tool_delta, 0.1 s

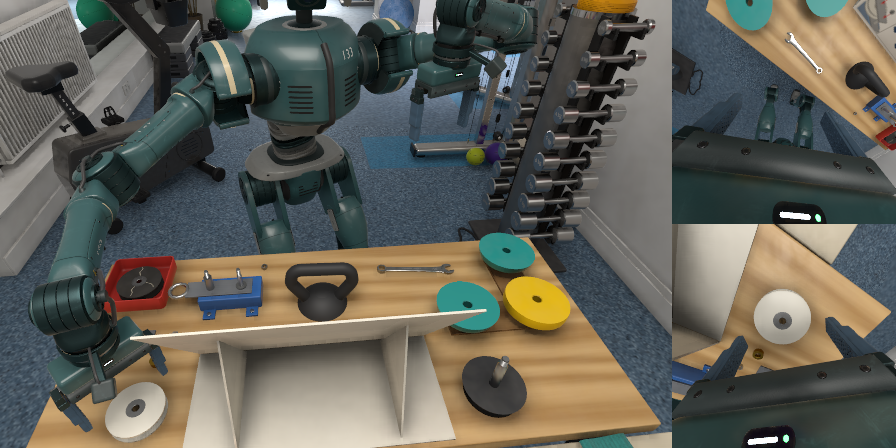R -324 592 313, 0 100 -1, -67 0 -74, 110. L 201 343 720, 0 100 0, -87 0 -49, 110. Base. Camera 655, 0 63 77, 100 0 0

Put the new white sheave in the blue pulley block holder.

R501500506500500500497 B500500500
